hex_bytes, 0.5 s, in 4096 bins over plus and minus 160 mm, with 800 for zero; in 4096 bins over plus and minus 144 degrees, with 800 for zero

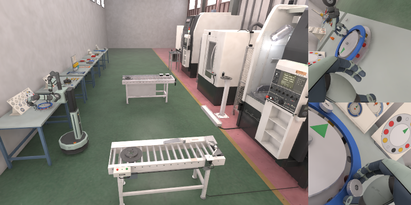R -1991 1400 3092, 1 100 0, -99 1 16, 34, tips 13 16 105, 20 63 106, 5 63 106, -8 34 55. L -1951 1336 2650, 0 100 0, 13 0 -99, 35, tips 12 -16 104, 20 -63 105, 5 -63 105, -8 -34 55. Base. Camera 2307, 1 41 91, 100 -1 0

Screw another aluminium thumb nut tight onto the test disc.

8088017FE7FA8015C29398008008008008008008008008008008008007FF7F37FE800800800916800800800800800800800800800800800800800800800
